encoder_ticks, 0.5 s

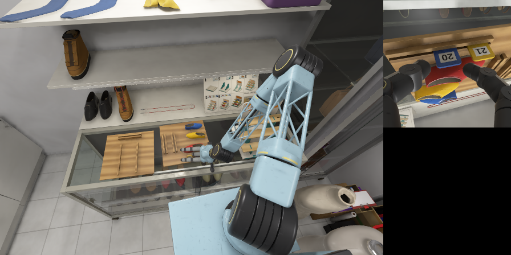R joints 37 70 25 139 -7 -45 -112, 523 22 965, 49 25 -84, 0 96 28, 46, tips 0 -36 176, 30 125 157, 0 33 178, -30 125 157. Torso joints 818. Base. Head -12 53. Camera 12 188 1960, 59 -12 -80, -20 -98 0
2464,2841,2327,3625,1969,1532,778,46,0,-36,176,30,125,157,0,33,178,-30,125,157,818,0,0,2048,1914,2654

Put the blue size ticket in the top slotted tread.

2461,2860,2328,3605,1972,1538,770,45,0,-35,175,30,125,157,0,33,178,-30,124,157,818,0,0,2048,1914,2654
